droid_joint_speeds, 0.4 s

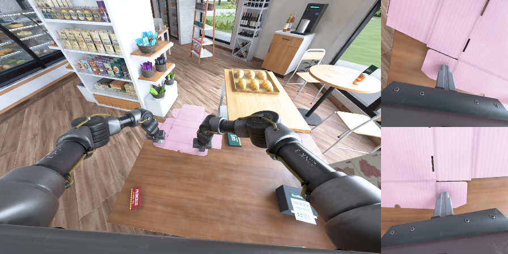R joints 75 -1 -116 59 -51 -7 -28, 592 -32 17, 18 9 -98, 2 -100 -9, 0. L joints 68 22 -95 55 -56 -10 -59, 642 244 17, 18 -8 -98, 1 -100 8, 0. Torso joints 839. Base. Camera 129 5 734, 68 4 -73, 6 -100 0

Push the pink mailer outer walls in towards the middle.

[0.00, 0.20, 0.04, 0.62, -0.06, -0.35, 0.29, 1.00, -0.10, 0.29, 0.07, 0.78, -0.06, -0.37, 0.37, 1.00, 0.001, 0.000, 0.000, 0.000]
